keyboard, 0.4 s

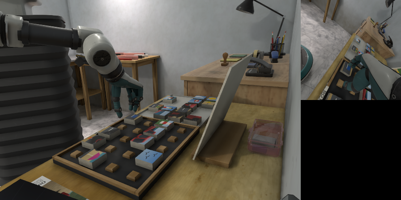R -89 228 642, 0 100 0, 53 0 85, 51, tips 15 14 124, 24 80 125, 6 80 125, -10 40 66, -22 40 59. Base. Camera 292, -2 29 96, 100 5 0

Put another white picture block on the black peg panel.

> d51 f6 w81
